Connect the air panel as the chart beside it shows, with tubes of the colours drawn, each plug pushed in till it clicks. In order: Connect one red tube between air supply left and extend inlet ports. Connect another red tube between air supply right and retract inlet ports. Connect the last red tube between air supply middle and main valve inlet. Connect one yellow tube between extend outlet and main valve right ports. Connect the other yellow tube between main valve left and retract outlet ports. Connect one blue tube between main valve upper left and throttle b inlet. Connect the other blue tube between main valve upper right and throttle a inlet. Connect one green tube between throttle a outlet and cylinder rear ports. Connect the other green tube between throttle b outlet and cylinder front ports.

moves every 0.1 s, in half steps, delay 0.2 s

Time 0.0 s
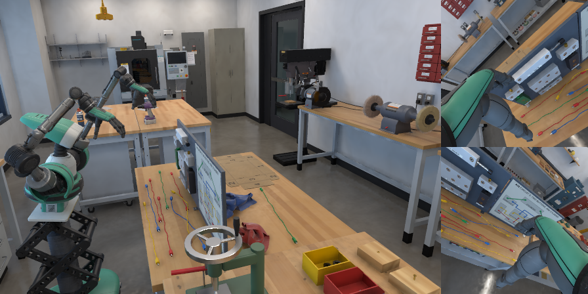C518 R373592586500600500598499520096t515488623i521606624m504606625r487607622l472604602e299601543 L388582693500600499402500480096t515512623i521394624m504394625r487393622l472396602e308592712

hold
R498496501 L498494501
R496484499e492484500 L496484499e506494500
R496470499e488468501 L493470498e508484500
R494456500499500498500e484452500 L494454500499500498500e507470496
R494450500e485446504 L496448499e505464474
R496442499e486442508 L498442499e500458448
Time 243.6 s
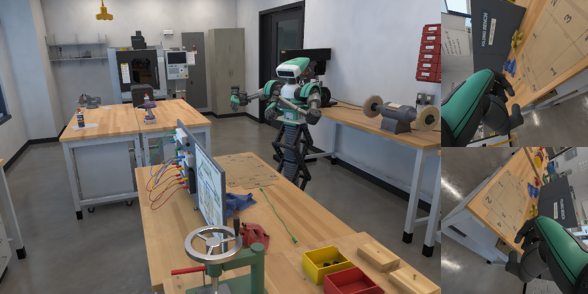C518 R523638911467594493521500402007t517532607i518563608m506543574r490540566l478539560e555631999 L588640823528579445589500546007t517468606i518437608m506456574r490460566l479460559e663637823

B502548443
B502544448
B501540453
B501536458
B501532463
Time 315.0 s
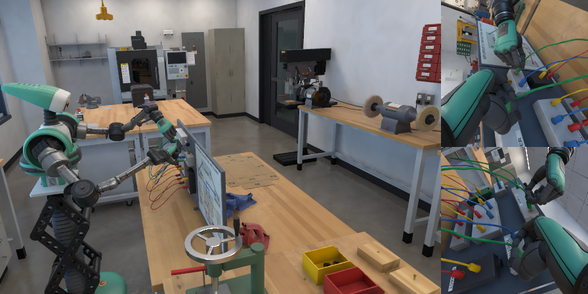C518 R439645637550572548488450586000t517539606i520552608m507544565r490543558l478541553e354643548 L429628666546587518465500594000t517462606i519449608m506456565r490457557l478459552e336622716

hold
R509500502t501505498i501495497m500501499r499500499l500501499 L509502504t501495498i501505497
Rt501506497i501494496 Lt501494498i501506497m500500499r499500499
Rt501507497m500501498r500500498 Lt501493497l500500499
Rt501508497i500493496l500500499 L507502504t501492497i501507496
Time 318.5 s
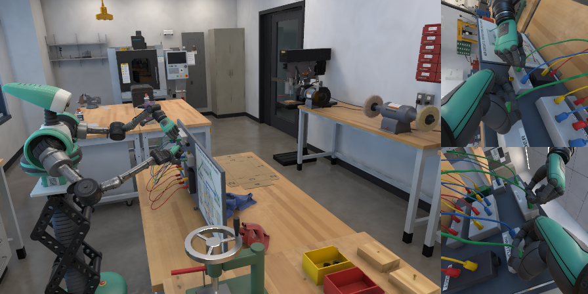C518 R441645638551571548488450586000t518540606i520551608m507545563r490543556l478541551e355642549 L432628667546587518465500594000t517462606i519450608m506455563r490457556l478458551e337621715

Lt502487492i503512491
Lt502486492
Lt502485491i503513490m500500501
Ri502488491 Lt502486492i503512491
R494498500t501507495i501495495m500499503r500498502l501500501 L496498499t501492495i501505495m500502503r500502502l500501501
R496498501t500497499i499505499m499499506r500499503l501498506 L498498499t500502499i499494499m500503506r501504505l501501503
Rt500491500i498511500m499499510r500498505l501498507 L498498499t500507500i498488500m500500507r500502508l501502508
R495490497t500490501i498512500m500498506r500498508 L498494499t500508501i498488500m500500506r500501507
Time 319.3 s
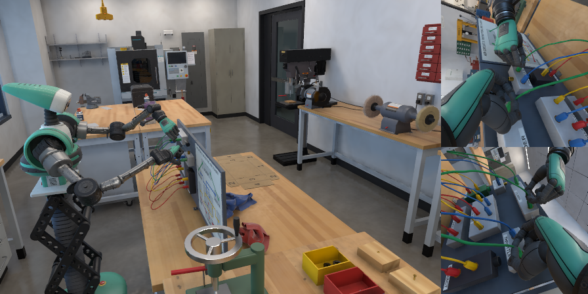C518 R441645638551572548488450586000t517540605i519552607m507544566r490542558l478541553e355642549 L432628667546587518465500594000t517461606i519448607m507457565r490459558l478459552e337621715

R489472484t501492501m500499504l500499504 L493484496t501507501i499491501
R485460475498504501500t501497500i500503500m500500502l500500502 L486474495t500503500i499497500m500500502r500500502
R480466474494512502500t501500500 L481466497t501500500m500500502r500500501l500500501
R480482479490522503500t500496500i500504500 L473466501500498500500t500504500i500496500m500500502r500500501
R479496483487530506500t499490502i499510500 L463474508499490502500t499510502i499491500m500500502
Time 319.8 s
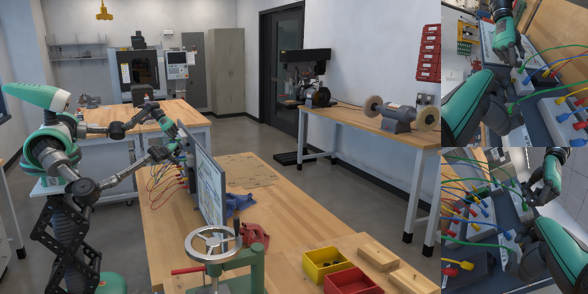C518 R439639634552573545491452587008t518530606i518564607m506543573r490540566l478539560e354639545 L430623666547587518465500594008t518470606i518436608m507457572r490460565l479461559e337619715

R477502486487534506500t498489500i498510500m500500501 L453486517497482503500t499511500i499490500m500500502
R477506486485536506500 L445496526495478504500
R477506486485536506500 L440500529495478505500
R479506485483536507500t500499500i500501500 L440500529495478505500
R479506485485536506500 L440498529497478505500
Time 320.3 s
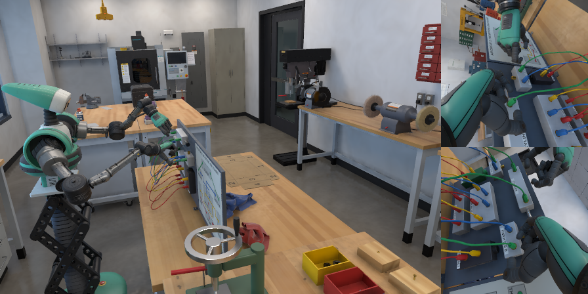C518 R434640629558579520519463591024t516519606i516574608m506543574r490540566l478539560e351632536 L418620671542588521452502588024t517480606i517426608m507457574r490460566l478461560e332623723

R481504484485536506500 L439498527497478505500
R481500484485538506500 L441498527497476505500
R483496484483538507500 L443496528495476505500
R482496480483538507500 L448492529496476507500
R479494475483536507500 L449488533496478507500
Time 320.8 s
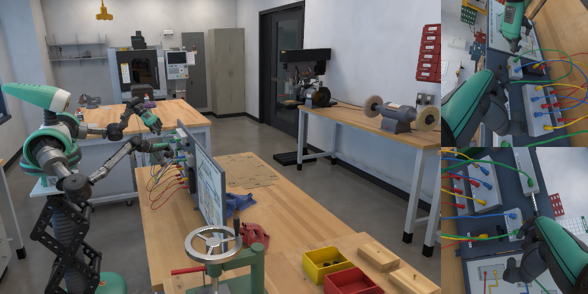C518 R429641624555583491549477584025t516519606i516575608m506543574r490540566l478539560e352632538 L403619678534590526436502577024t517481606i517426608m507457574r490460566l478461560e326627732

R475488470483536507500 L451484534497480505500
R474482466483538505500 L452478538497480505500
R471478464483538505500 L457474541497478505500
R475476463483536507500 L464478541497478505500e480486526
R478480465485534506500 L473492537497482505500e477482529
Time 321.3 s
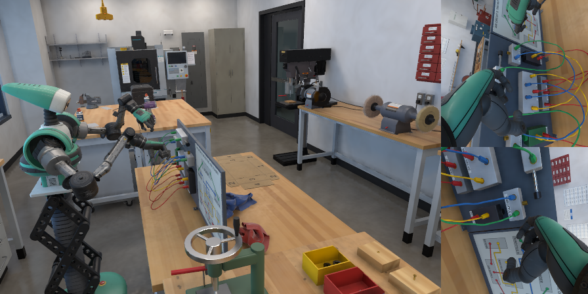C518 R422637615543582463575490566025t516519606i516575608m506543574r490540566l478539560e357631543 L390615688525593528423501563024t517481606i517426608m507457574r490460566l478461560e321626738

R482488464485532506500 L482510534497486503500e468486534
R482502466487526506500 L487524528499490502500e467502530
R492522471 L491526519499492502500
R499534482 L495522512
R501526489
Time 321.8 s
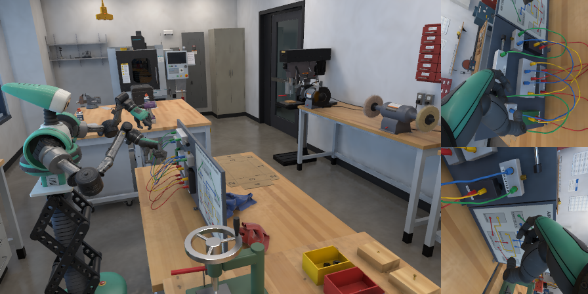C518 R417636606529579446588500547025t516519606i516575608m506543574r490540566l478539560e359630546 L385618696519594529416500554024t517481606i517426608m507457574r490460566l478461560e315625745

hold
hold
R501498502500502500500
hold
R500500500
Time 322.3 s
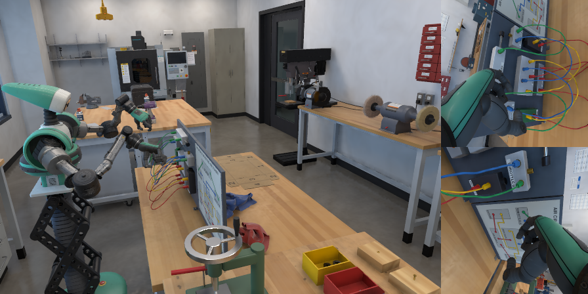C518 R417639605529579446589500546025t516519606i516575608m506543574r490540566l478539560e358631544 L385619696518594529415500553024t517481606i517426608m507457574r490460566l478461560e314625745

hold
hold
hold
hold
hold
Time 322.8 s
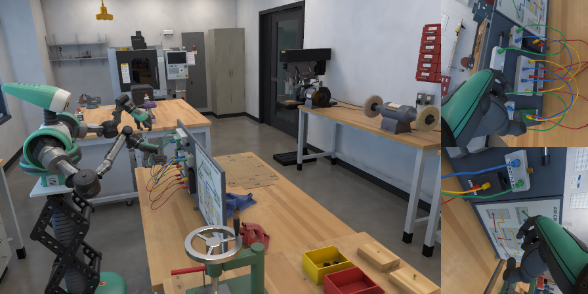C518 R417640605528579446589500546025t516519606i516575608m506543574r490540566l478539560e358631545 L385619696518594529415500553024t517481606i517426608m507457574r490460566l478461560e314625745

hold
hold
hold
hold
hold
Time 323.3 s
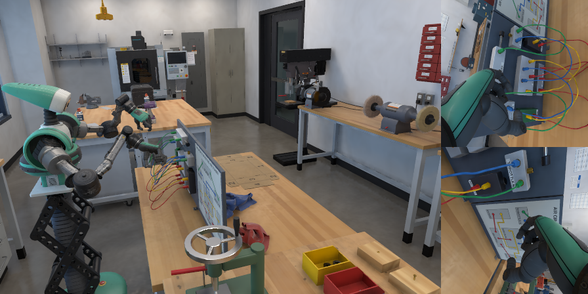C518 R417640605528579446589500546025t516519606i516575608m506543574r490540566l478539560e358631545 L385619696518594529415500553024t517481606i517426608m507457574r490460566l478461560e314625745

done
